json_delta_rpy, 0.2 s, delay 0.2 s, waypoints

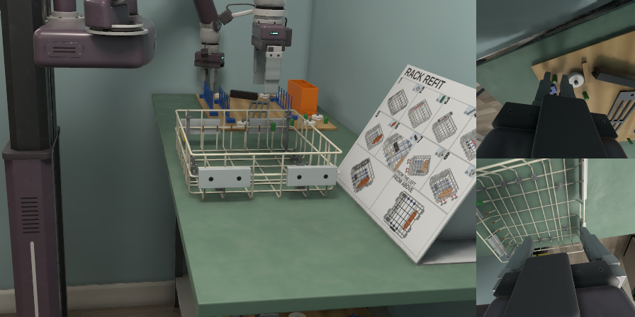R 363 -298 226, 0 0 -100, 0 -100 0, 94. L 373 584 40, 0 0 -100, 86 -50 0, 22. Base. Camera 70 -1498 459, 19 93 -31, 98 -18 4

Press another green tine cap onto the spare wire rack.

{"right": {"position": {"x": -0.4, "y": -0.5, "z": 0.0}}, "left": {"position": {"x": 0.0, "y": -0.6, "z": -12.4}, "rotation": {"roll": 0.2, "pitch": 0.0, "yaw": -0.2}}, "base": {"forward": 0.8, "left": -0.5, "turn_left": 0.0}}
